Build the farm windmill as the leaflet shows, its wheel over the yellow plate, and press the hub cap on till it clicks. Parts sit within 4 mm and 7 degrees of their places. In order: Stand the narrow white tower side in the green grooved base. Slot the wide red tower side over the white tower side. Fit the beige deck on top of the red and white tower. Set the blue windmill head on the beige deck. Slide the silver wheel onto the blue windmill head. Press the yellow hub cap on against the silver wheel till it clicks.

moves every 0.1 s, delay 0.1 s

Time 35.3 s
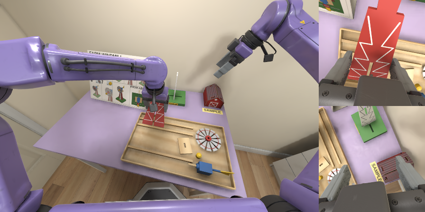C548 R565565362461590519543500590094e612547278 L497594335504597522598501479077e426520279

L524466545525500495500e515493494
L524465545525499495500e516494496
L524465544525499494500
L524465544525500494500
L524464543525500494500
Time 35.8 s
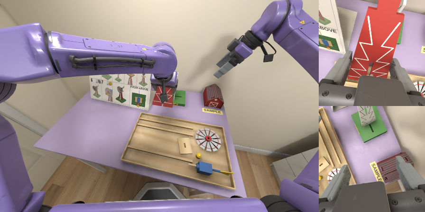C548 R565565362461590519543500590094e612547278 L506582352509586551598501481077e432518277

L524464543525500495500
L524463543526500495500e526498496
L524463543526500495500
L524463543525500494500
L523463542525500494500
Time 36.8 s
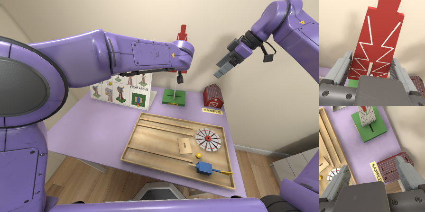C548 R565566362461590519543500590094e612547278 L523558383517536592598501482077e454520276

hold
L500500500
hold
hold
L500506500
L499513500
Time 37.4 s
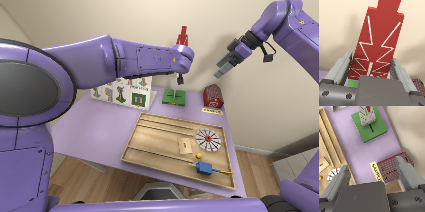C548 R565566362461590519543500590094e612547278 L524559384517534592598500482077e456521277

L499524500501500499500e498507508
L499534500e498510512
L500546500e499514516
L500553500500500500500e498519521
L500549499e498519520
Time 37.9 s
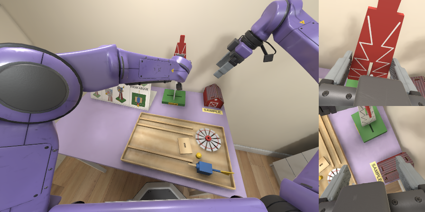C548 R565565362461590519543500590094e612547278 L524571385517533593598500482077e456525281

L500539499
L499528500
L499524499
L500526499e500513510
L500532499e495519516
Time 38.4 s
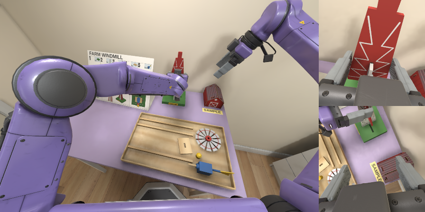C548 R565565362461590519543500590094e612547278 L524585385517533593598500482077e456530286

L499536498504500499500e496523518
L498536495508500498500e494526520
L498530492512500498500e493528520
L499522491513500497500e490528519
L499512493510500498500e493520513
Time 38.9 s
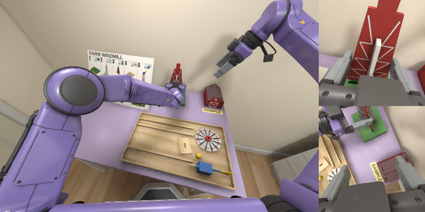C548 R565565362461590519543500590094e612547278 L523599383517527595598500482077e454539293

L500506496e496511507
hold
hold
hold
L500499500502500500500
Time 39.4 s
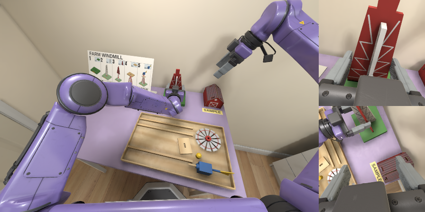C548 R565566362461590519543500590094e612547278 L523602382518518597598500482077e452544296

L499500499503501500500
L500502499
L499504499502500500500
L500504500
L500504500
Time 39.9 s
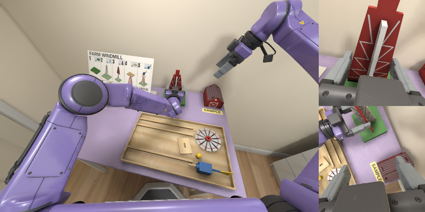C548 R565566362461590519543500590094e612547278 L523603381518516597598501482077e452545296

L500502499
L499501498
L499501498
L499501498
L500500498
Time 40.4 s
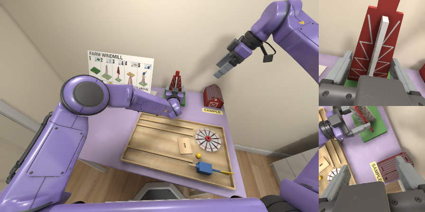C548 R565566362461590519543500590094e612547278 L523604381518515597598501482077e453546297

L500500498
L500500498
L500501499499500500500
L501501502495501500500
L501501507491500501500
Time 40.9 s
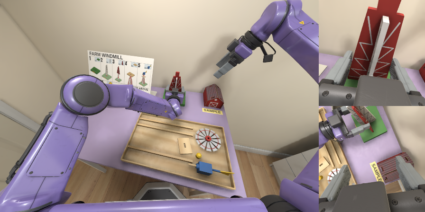C548 R565566362461590519543500590094e612547278 L523604380518516597598501482077e453546297

L501501510488500502500
L501501511488500503500
L502500508491500502500
L501500504
hold
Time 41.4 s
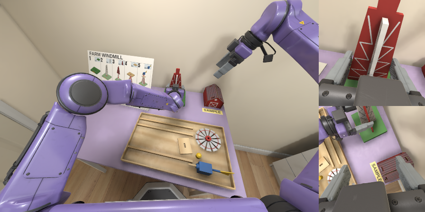C548 R565566362461590519543500590094e612547278 L524605384517531594598501482077e453544296

hold
hold
L500503500
L500506500499500500500
L500506500
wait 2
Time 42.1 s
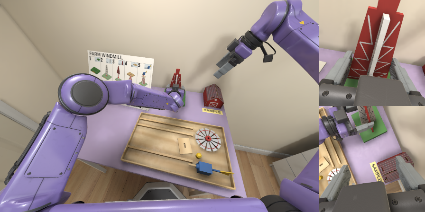C548 R565566362461590519543500590094e612547278 L524606384517532593598500482077e453545296

hold
L500500500500500500513
hold
hold
hold
L498497492
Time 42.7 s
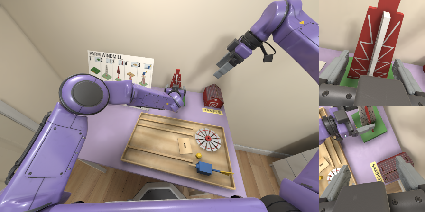C548 R565566362461590519543500590094e612547278 L524606384517532593598500482090e453545296

L495492477
L490489462498499499500
L484489452494496498500
L479493449488493497500
L474499452484490496500
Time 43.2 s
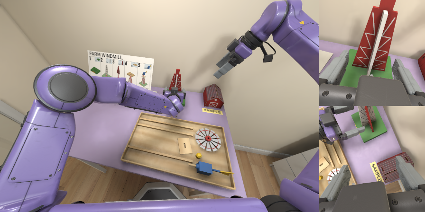C548 R565566362461590519543500590094e612547278 L519603370515537592599497485090e448535292

L471503456480488496500e477478486
L471506458479487495500e476482488
L471506458478487495500
L471507458478487495500
L471507457477487495500
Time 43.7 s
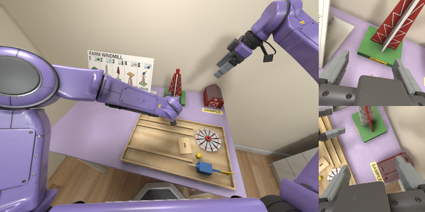C548 R565565362461590518543500590094e612547278 L509604354505558581599489502090e440528287

L471507457477487495500e473490489
L471506456477487495500e472492490
L471506456478487495500e471494491
L472505456478487495484e471495490
L472505456478487495500e471498490
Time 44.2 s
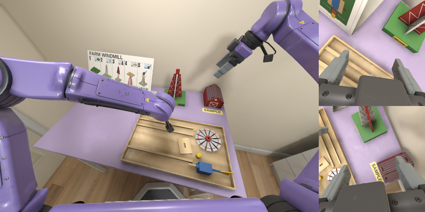C548 R565566362461590519543500590094e612547278 L496607335497582558596486526078e427523282

L473505456477487495500e470500490
L472505456477487495500e469501491
L473504455477487495500e469502491
L473504455477487495500e468504490
L474504456478487495500e469506490
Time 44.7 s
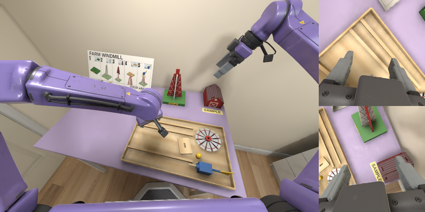C548 R565566362461590519543500590094e612547278 L486609319496595532589489544074e416523278

L475503458479487496500e469508489
L477502461480488496500e472508490
L480502466482490496500e475508490
L486502474487493497500e481506493
L492501484492496498500
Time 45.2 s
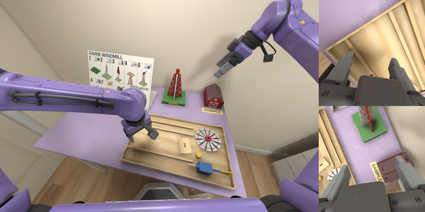C548 R565565362461590519543500590094e612547278 L477610303499600505580498560074e404526274

hold
L499500498498499500500
hold
hold
B500500499
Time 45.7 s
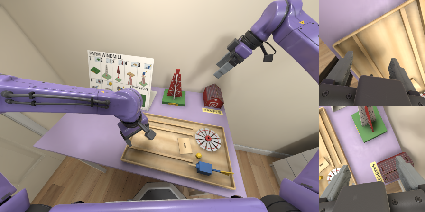C548 R565566362461590519543500590094e612547278 L475610300500600500578500562074e401527273

B500500493
B500500482
B500500467
R502500499 B500500454
R503500499 B500500444
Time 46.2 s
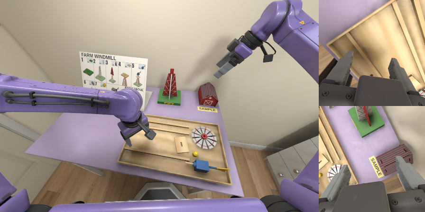C548 R565566362461590518543500590094e611547280 L475610300500600500578500562074e400527271

L501500500 B500500436
L501500500 B499500429
B499500425
R501499499 B499500423
B500500424
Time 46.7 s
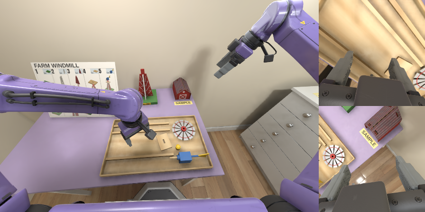C548 R566566362461590519543500590094e610547281 L476610300500600500578500562074e400527270

B499500428
B499500435
B499500443
B499500452
B499500464
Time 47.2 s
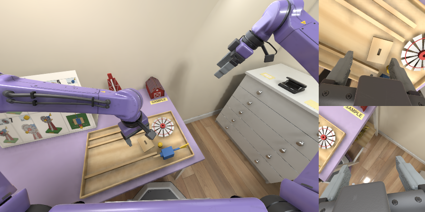C548 R566565362461590519543500590094e612547278 L476610300500600500578500562074e401527273

R498500500 L499500500 B500500477
hold
R497500501 L498500500
hold
hold
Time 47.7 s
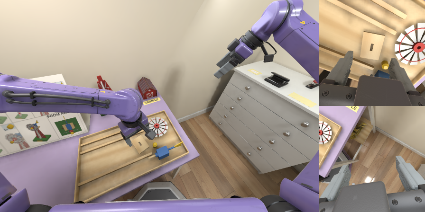C548 R565565362461590519543500590094e612547278 L475610300500600500578500562074e401527273

R500500500
hold
hold
hold
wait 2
L500513500
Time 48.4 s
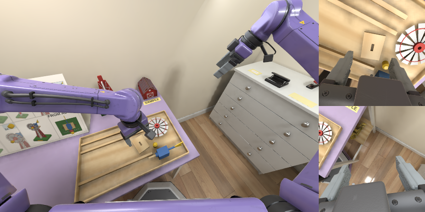C548 R565565362461590519543500590094e612547278 L475610300500600500578500562074e401527273

L500526500
L500538500e507511517
L501540500500501500500e508513519
L501536500e507512518
L501528500e506509513
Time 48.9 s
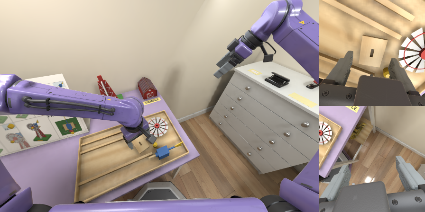C548 R565565362461590519543500590094e612547278 L475620300500600499578501562074e403529277

L500517499e504506508
hold
hold
hold
L500500500
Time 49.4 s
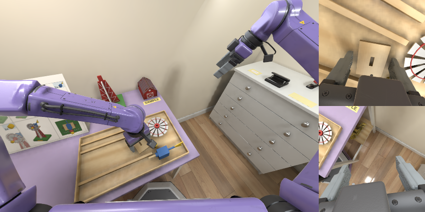C548 R565565362461590519543500590094e612547278 L476628300500600500579500562074e405532281

L500500500500500500460
L500500500500500500460
L500500500500500500460
L500500500500500500490
L500493500500500500490
L500482500500500500490
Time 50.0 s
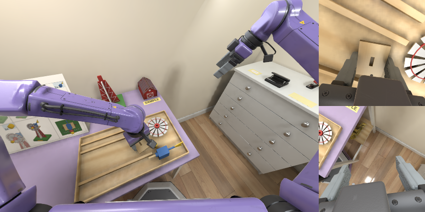C548 R565566362461590519543500590094e612547278 L476628300500600500579500562055e405532281

L500472500
L500468500e493491486
L500474500
L500484500
hold
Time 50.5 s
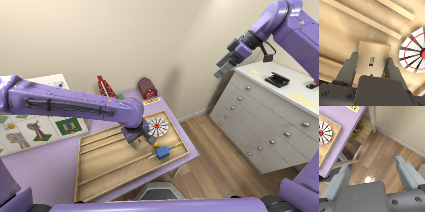C548 R565565362461590519543500590094e612547279 L476617300500600500579500562055e402529276

hold
hold
hold
L494495506500505502500
L488490513501510503500
L483485519501515505500
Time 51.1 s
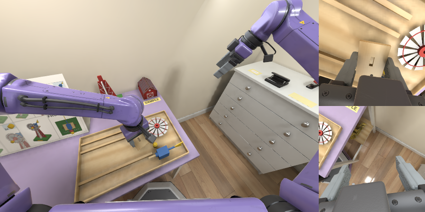C548 R565565362461590519543500590094e612547278 L475616301499600500580501560055e402529275

L480482523502518506500
L478480526502520507500e492504498
L476478528502522508500e491505498
L475478529502523508500e492505498
L474477529502524509500e492505497
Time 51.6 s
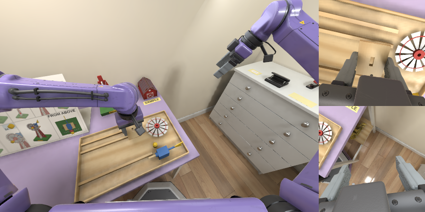C548 R565566362461590519543500590094e612547278 L466608311491600503593507536055e398530274

L474477529502523509500
L474477530502523508500
L474477530502523508500
L475477530502524508500
L475477530502524508500
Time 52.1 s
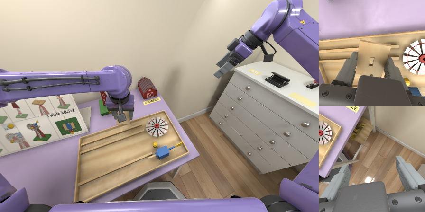C548 R565565362461590519543500590094e612547278 L455598323482598510598518503055e395532273

L475477530502523508500e492508500
L475477530502523508500e491509501
L475477530503523508500e492509501
L475477530503523508500e492509501
L476477530503523509500e493510501
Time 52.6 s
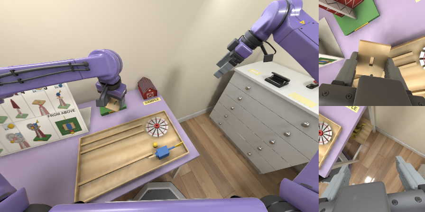C548 R565565362461590519543500590094e612547278 L446590334477595519593528474055e392535273

L476477530502523509500
L476477530502524508500
L476477530502524508500
L475477531502523508500
L476477531502523508500
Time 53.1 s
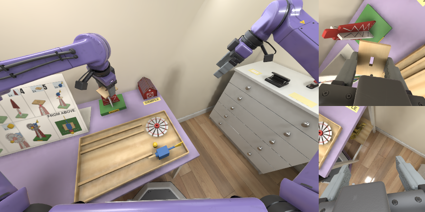C548 R565565362461590519543500590094e612547278 L436580347474592530575538447055e389539273

L476477531502523508500
L477478530503524508500
L477481529503523508500e494514504
L481492524502519507500
L486504518502514505500
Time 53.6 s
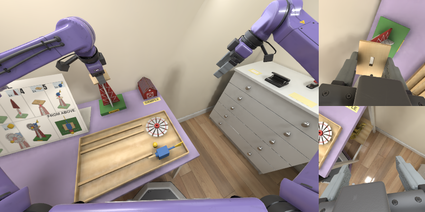C548 R565565362461590519543500590094e612547278 L425570361477588542546548425055e387544275

L492508510501508503500
L496506504
L499502501
hold
hold
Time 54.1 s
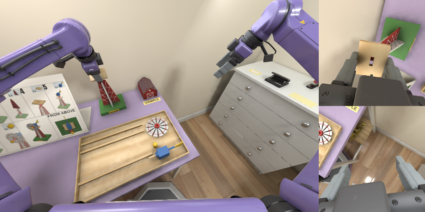C548 R565565362461590519543500590094e612547278 L423572364478586545537550422055e386547275

hold
L499502501500501500500
L499504502
L499505503501501500500
L499504503
L499502502
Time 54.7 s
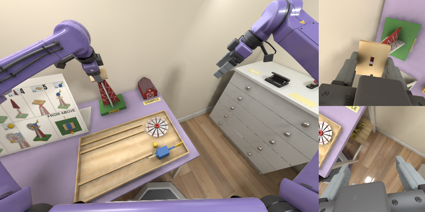C548 R565565362461590519543500590094e612547278 L422574365478586545536550422055e385547275

L499500502499500499500
L499500502494500497500
L499501502488500494500
L500502501482500492500
L500502501480500491500
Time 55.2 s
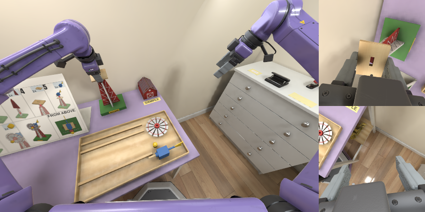C548 R565565362461590519543500590094e612547279 L422574366482590539538543418055e388546278

L500502500479500490500
L500502499479500490500
L501501499479500490500e527499521
L501501499481500491500
L501500499487500494500
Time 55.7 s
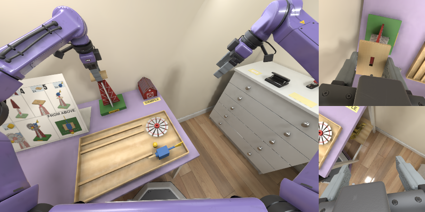C548 R565565362461590519543500590094e612547278 L422575366494599512542514410055e396544284

hold
L500500499
hold
hold
hold
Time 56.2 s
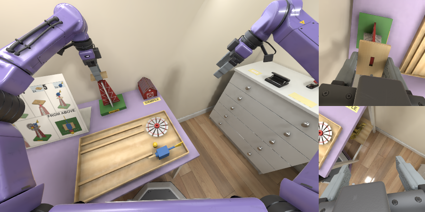C548 R565565362461590519543500590094e612547278 L422575365499600501542501409055e401545287

L500506500
L500512499
L500517499
L500518499
L500513500
hold
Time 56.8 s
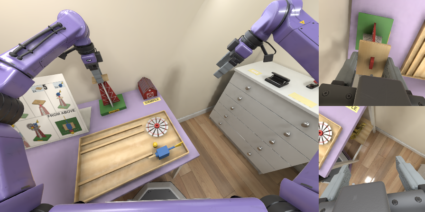C548 R565565362461590519543500590094e612547278 L422580365499600501542501409055e399546287

hold
hold
L500501500
hold
L500501500499500500513
hold
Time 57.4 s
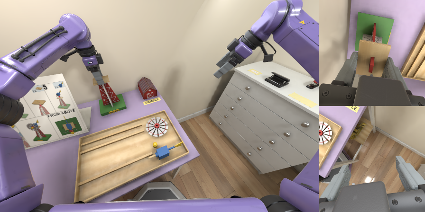C548 R565565362461590519543500590094e612547279 L422582365499600501542501409055e398547287

hold
hold
L500491499
L500477499501500500500
L507469493501498501500
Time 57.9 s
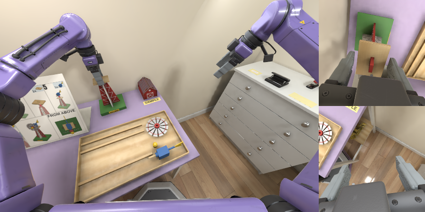C548 R565565362461590519543500590094e612547278 L422581365499600500542500409068e399547287

L518471482501495504500
L530481469500492507500e498481487
L539493460500489509500
L544502455499488510500
L545507452499487511500
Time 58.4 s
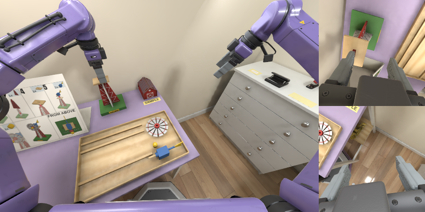C548 R565565362461590519543500590094e612547279 L432572356492600501550505414068e400540283

L546509451499487510500e509477488
L547510451499488509500e513478490
L547512452499490507500e515480492
L547514452499493506500e517482494
L547517453
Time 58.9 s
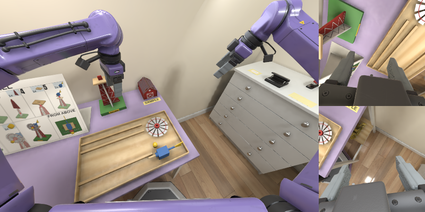C548 R565566362461590518543500590094e612547278 L451576336479598498563512423068e403530278

L547519453
L547522454499501499479
L547524454499503497500e512496504
L547526455499506495500e511501507
L547528456499508494500e511504510
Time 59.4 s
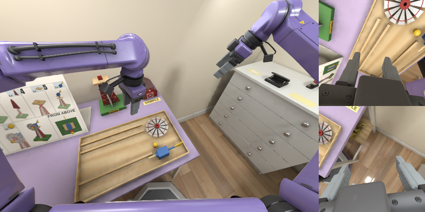C548 R565566362461590519543500590094e612547278 L472585316478598498562512423047e410525278

L547529456499510492500e511506512
L547531457499511490500e512508514
L547532457500513489500e512511516
L547533457500515488500e514514519
L543531460500515488500
